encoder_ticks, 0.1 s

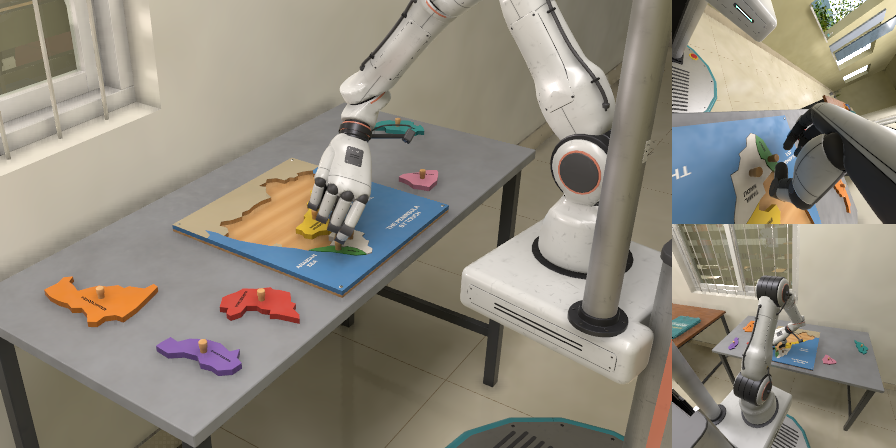R joints -3 29 112 -113 -78 34, 496 174 50, 20 27 -94, -72 69 4, 14, tips 24 41 154, 25 91 156, 9 62 105, -14 58 93, -30 55 84. Torso joints 471. Base. Camera -514 1162 870, 62 -61 -49, -70 -71 -1
2011,2379,3318,758,1163,2434,14,24,41,154,25,91,156,9,62,105,-14,58,93,-30,55,84,471,0,0,2048

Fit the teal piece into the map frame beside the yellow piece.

2040,2346,3314,764,1139,2480,13,24,42,154,25,91,157,9,62,105,-14,58,93,-30,55,84,470,0,0,2048
